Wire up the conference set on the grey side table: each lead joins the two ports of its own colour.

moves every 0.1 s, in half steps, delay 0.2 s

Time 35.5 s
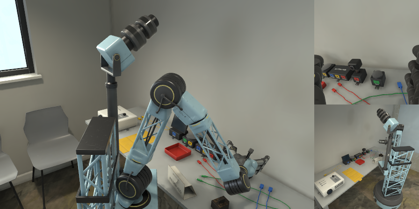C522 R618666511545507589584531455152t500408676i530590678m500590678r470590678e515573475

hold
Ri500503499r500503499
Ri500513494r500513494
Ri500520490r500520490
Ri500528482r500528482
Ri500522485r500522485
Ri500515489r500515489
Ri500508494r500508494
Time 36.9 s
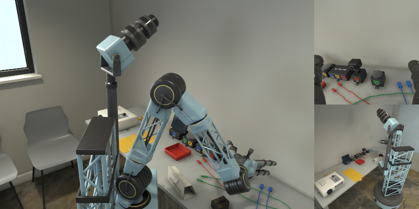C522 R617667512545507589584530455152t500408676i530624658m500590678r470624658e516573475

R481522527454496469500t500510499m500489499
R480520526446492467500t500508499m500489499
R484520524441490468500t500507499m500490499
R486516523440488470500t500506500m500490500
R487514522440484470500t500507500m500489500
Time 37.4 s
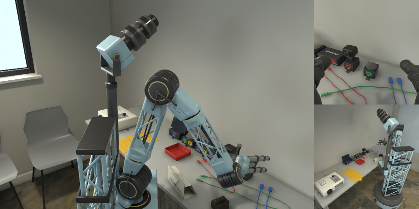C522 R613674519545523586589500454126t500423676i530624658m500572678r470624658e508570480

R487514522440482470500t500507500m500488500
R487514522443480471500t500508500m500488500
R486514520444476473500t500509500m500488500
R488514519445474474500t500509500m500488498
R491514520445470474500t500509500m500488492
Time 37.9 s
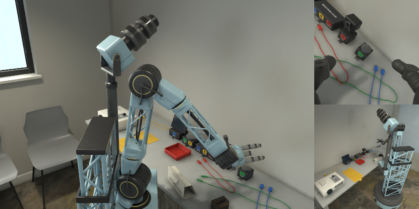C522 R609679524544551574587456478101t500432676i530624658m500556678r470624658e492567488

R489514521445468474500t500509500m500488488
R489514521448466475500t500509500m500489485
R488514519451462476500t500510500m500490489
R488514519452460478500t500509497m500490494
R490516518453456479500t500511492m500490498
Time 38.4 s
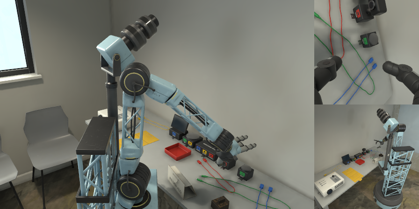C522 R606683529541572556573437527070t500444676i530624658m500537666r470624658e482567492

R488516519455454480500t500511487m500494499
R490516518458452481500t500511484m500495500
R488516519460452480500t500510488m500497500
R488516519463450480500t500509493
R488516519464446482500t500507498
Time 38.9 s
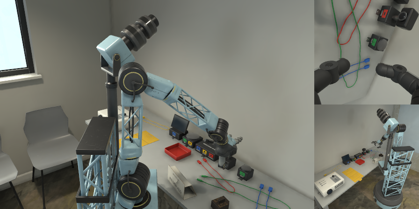C522 R603687533538583540540446574042t500460665i530624658m500525660r470624658e480567493

R490518518466444483500t500506500m500499500
R490518518468444482500t500506501
R487518517471444482500t500502501
R487516517472442484500t500505499i500499501m500493497r500499501
R490518518473442486500t500501500i500501499m500500501r500501499
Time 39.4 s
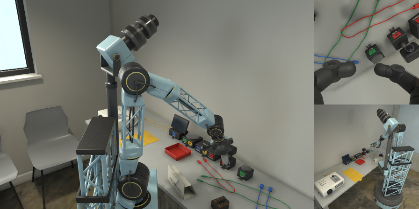C522 R600692537536588531490471595028t500471657i530624658m500523660r470624658e481567493

R490518518476440487500m500498499
R490518518476440487500t500502500m500503501
R489516516477440488500i500502498r500502498
R490518518477438488500m500502501
R488518519479438489500t500501500
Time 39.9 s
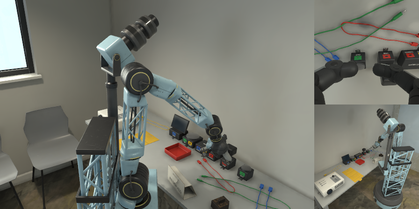C522 R597696542532590528439497580023t500474658i530623658m500520659r470623658e484567493

R488518519480438491500
R488518519479438492500
R491520520477438493500
R489520521478438494500
R490514515482450497500
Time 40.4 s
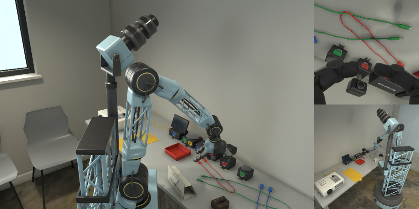C522 R594701546525593527407515534023t500475658i530623659m500522660r470623659e490567494

R493510509488470500500
R498504504496484500500
R498504504497488502500
R498504504496488500500
R499504505496488500500
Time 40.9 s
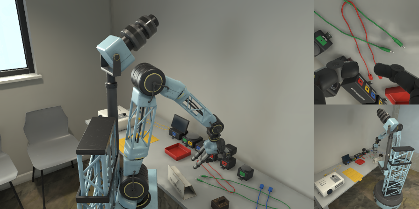C522 R592704550519596523402520496023t500475658i530623659m500522660r470623659e495568495

R498504504497488499500
R498504504497488499500
R498504504496488500500
R498504504496488500500e513502490
R498504504496488500500
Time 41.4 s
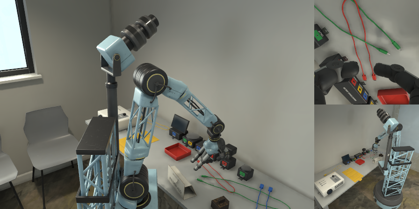C522 R591706551516596521403520484023t500475658i530623659m500522660r470623659e498568495

R496504505494484501500e523502479
R497506507494482501500e528504476
R497508507494482501500
R497508507494480501500e531506477
R495506508494480501500e532504479
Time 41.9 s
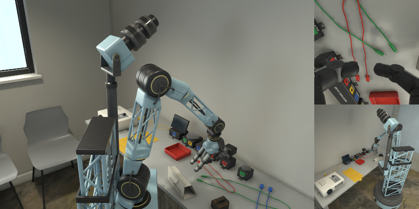C522 R591707552513597519406518472023t500475658i530623659m500522660r470623659e502569492

R498508504494482501500e530506480
R493510509492476502500e541510478
R490516515487462505500e569520463
R489520521482450509500e595530453
R489522521483448510500e606540451
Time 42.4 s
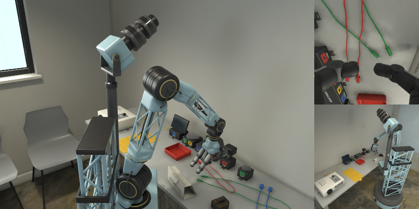C522 R589709554509598515412515455023t500475658i530623659m500522660r470623659e510570487

R489522521485452509500e605546454
R488524519486456508500e607552457
R487532524489460509500e609558468
R484540528491464508500e607564480
R484546524494476506500e590558486
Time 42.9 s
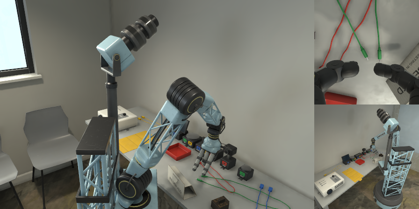C522 R586714558498600502439501421023t500475658i530623659m500522660r470623659e536580476

R488544514e568548490
R492528507e535528493
Re512510497
hold
hold
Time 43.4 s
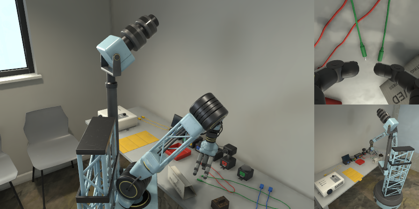C522 R583724563494600497454494411023t500475658i530623659m500522660r470623659e556593473

R500514500500496500500e520518490
R501528502502492499500e542540480
R504542502502488499500e558554472
R502546503503486498500e558558477
R501550502503486498500e548548487
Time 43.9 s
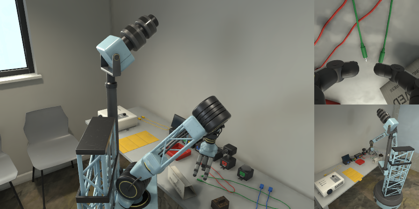C522 R583727563495600497456495410023t500475658i530623659m500522660r470623659e560597471

R501552502502488499500
R501546502
R499540503
R500530500502500499500
R500522500
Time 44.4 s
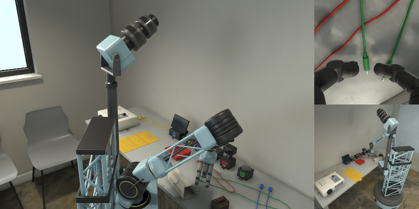C522 R584739564496600498466497406023t500475658i530623659m500522660r470623659e571608469

R502512499
hold
R499500498
hold
hold
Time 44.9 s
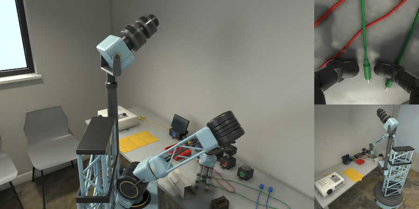C522 R584744564496600499466498406023t500476657i530623659m500522660r470623659e573610470

R500500500
hold
R500504500
R500508500t500499501
R500510500
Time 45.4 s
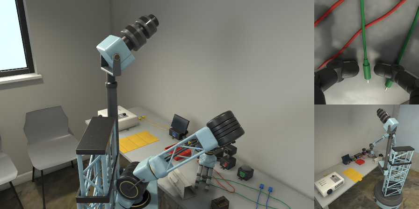C522 R584744564496600499466498406023t500476657i530623659m500522660r470623659e573610470

hold
hold
R499506498t500500502i500502498m500499501r500502498
Rt500504501m500496500
Rm500496501
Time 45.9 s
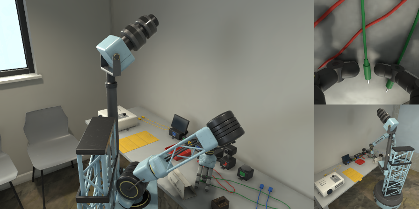C522 R584744564496600499466498406023t500476657i530623659m500522659r470623659e573610470

R499508498m500496501
Rt500503501m500496501
R501506497m500496501
Rt500502501m500496501
Rt500503501m500496500
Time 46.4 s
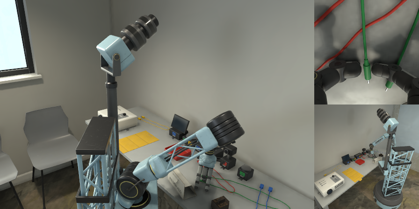C522 R584744564496600499466498406014t500480657i530622659m500517659r470622659e573610470

Rt500503501m500496500
R500506500t500500501m500500501
Rt500505497i500501499m500489494r500501499
Rt500512493i500497502m500478486r500497502
Rt500518489i500494505m500471478r500494505
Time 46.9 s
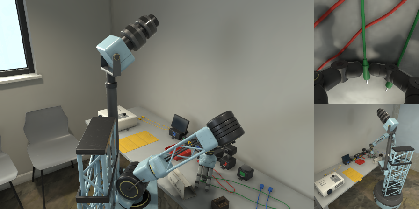C522 R584744564496600499466498406008t500482657i530622659m500513660r470622659e573610470

Rt500517490i500492506m500473480r500492506
Ri500492506m500474483r500493505
Rt500515492i500492506m500477485
Ri500509492r500510491
Ri500512489r500512490
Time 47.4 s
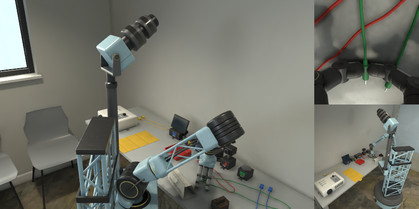C522 R584745564496600498466496406003t500484656i530617664m500511658r470614666e574610471

Ri500513489
Ri500511489r500512489
Ri500504496r500505496
Ri500501500r500501499
hold
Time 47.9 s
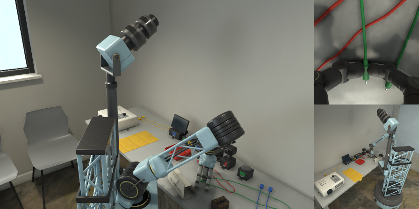C522 R584745564496600498466497406003t500484656i530624658m500511659r470622660e574610471

hold
hold
hold
R501480502
R503454501
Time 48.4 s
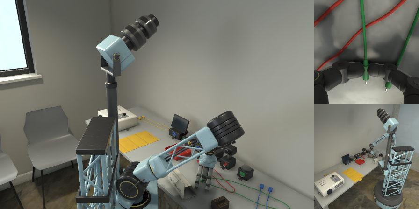C522 R584745564496600499466498406003t500484656i530624657m500511659r470623659e574610470

R510436494501500497500
R524436486503500493500e473486458
R547454477505504492500e481498448
R561474470507510491500e477488465
R555490474506530494500e467470492
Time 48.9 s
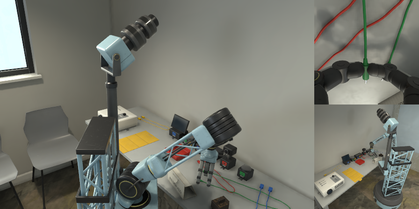C522 R586734563498600500466499406003t500484656i530624657m500511659r470623659e568606465

R538496482506548499500e462462511
R527498486507558503500e470468516
R523498488505558504500e478476511
R522498489505558504500
R520500490504558507500
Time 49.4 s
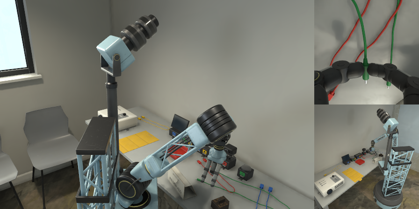C522 R598730558502600505440505420003t500484656i530624657m500511659r470623659e561600463

R517500490504558507500
R517500490504558507500
R516500492502558508500e485482521
R518498491503556510500e487484522
R516498492503556510500e490490515
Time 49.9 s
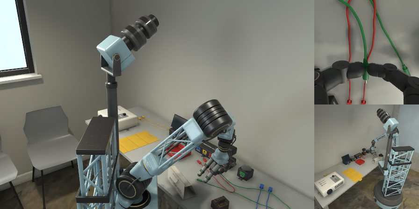C522 R603730555500600508408503461003t500484656i530624657m500511659r470623659e558596465

R517500490503558512500e496496509
R518500491503558512500e499498510
R519500493503556512500
R518500491500556512500
R520500490501556513500
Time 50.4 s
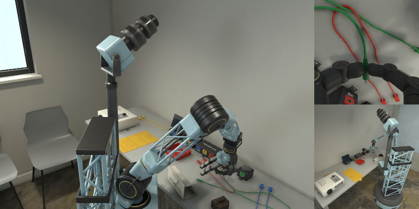C522 R607730553495599512401493512003t500484656i530624657m500511659r470623659e555594469

R518500491501556513500
R521500488499556514500
R523500488499556514500
R525502487499554514500
R530504484499542510500
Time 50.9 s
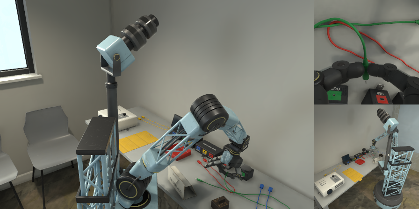C522 R612730551490598516421483558003t500484656i530624657m500511659r470623659e556594471

R533506485499526505500
R534512498
R533514508500504500500
R522510513
R508504505
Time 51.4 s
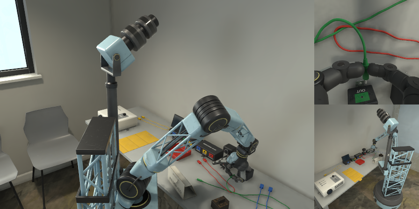C522 R620731548488597519445478580003t500484656i530624657m500511659r470623659e559596472

hold
hold
hold
R511504507503498501500
R523510514504498502500
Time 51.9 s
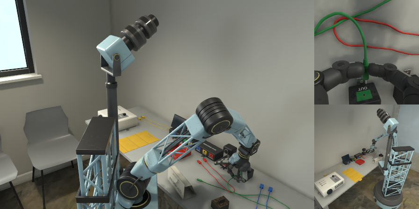C522 R622733550488598519445478580003t500484656i530624657m500511659r470623659e561598473

R533516520508496505500
R533516520508496505500
R533512520507496503500
R529510522
R522504517
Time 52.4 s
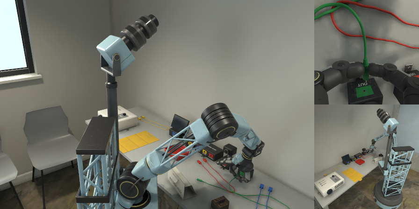C522 R628735553485596522444473578003t500484656i530624657m500511659r470623659e568604472

R513502511
R509498507
R508500505
R505500504
R503500501
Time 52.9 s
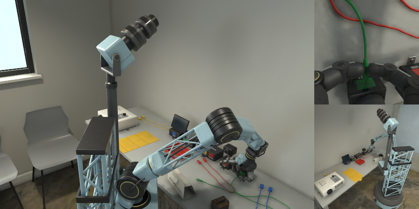C522 R633737557484596523443472577003t500484656i530624657m500511659r470623659e573609474

hold
hold
R505500504
R509500507
R511500507
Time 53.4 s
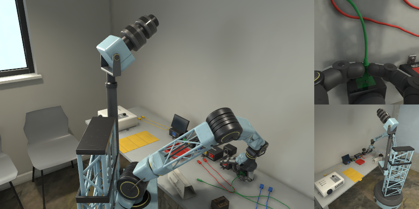C522 R634737557484596523443472577003t500484656i530624657m500511659r470623659e573609474

R512498509i500494506r500493506
R512498509
R513498511i500495505r500493506
R514500512i500502498r500501499
R514500512r500505496
